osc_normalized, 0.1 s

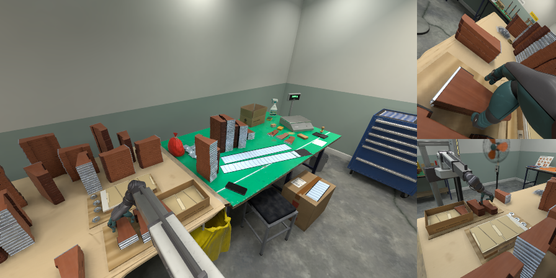R 735 39 82, 0 0 -100, 23 97 0, 77, tips 15 2 122, 24 94 122, 7 94 123, -9 31 79, -18 32 70. Base. Camera 19 107 904, 63 -62 -48, -70 -71 0

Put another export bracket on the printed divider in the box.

[0.006, 0.003, -0.056, 0.000, 0.000, 0.000, -0.54, -0.001, 0.026, 0.000, 0.000, -0.019, 0.008, 0.000, -0.020, 0.000, 0.000, 0.000, 0.000, 0.000, 0.000, 0.000, 0.000, 0.000, 0.000]
